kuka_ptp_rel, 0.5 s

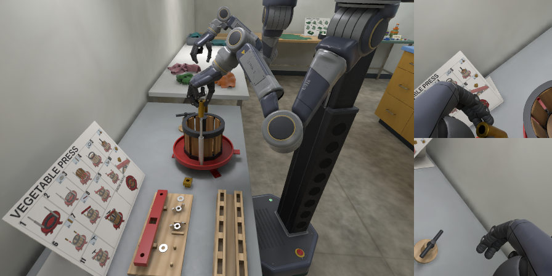R joints 106 48 -58 109 69 -92 -23, 341 -461 362, 0 0 -100, 99 12 0, 46, tips 15 16 124, 24 77 125, 7 77 125, -10 40 66, -22 39 60. L joints 21 46 -72 116 19 -98 51, 425 7 336, 2 -1 -100, -97 25 -2, 13, tips 16 -32 124, 24 -60 125, 7 -61 125, -10 -43 56, -22 -42 51. Torso joints 711. Base. Camera 548 718 666, -17 -82 -55, -98 19 1

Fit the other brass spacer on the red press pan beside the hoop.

R: PTP_REL {A1 -0.10, A2 0.15, A3 0.11, A4 -0.02, A5 0.10, A6 -0.06, A7 0.12}
L: PTP_REL {A1 6.96, A2 -7.68, A3 -9.94, A4 -3.65, A5 -7.86, A6 10.05, A7 -0.87}
L: GRIP(0.0)
SET_torso({t1 -0.9})
